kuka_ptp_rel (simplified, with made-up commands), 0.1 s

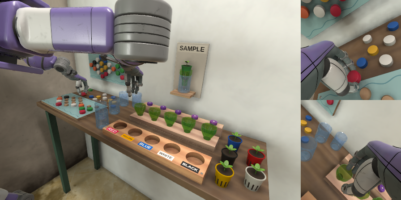R joints 97 95 -79 135 -123 57 -130, 409 -327 967, 0 -1 -100, 100 0 0, 32, tips 15 23 124, 23 71 126, 6 70 125, -10 40 66. L joints 103 38 -100 97 39 -59 76, 583 116 848, 1 0 -100, -100 3 -1, 24, tips 15 -27 124, 24 -67 125, 6 -66 125, -10 -42 58. Torso joints 430. Base. Camera -195 -610 1189, 89 29 -36, 32 -95 4

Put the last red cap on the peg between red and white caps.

R: PTP_REL {A1 0.12, A2 0.03, A3 0.13, A4 0.03, A5 0.17, A6 0.12, A7 -0.08}
R: GRIP(32.3)
L: PTP_REL {A1 -0.56, A2 1.02, A3 -0.20, A4 5.83, A5 -2.60, A6 -5.36, A7 5.29}
L: GRIP(9.5)
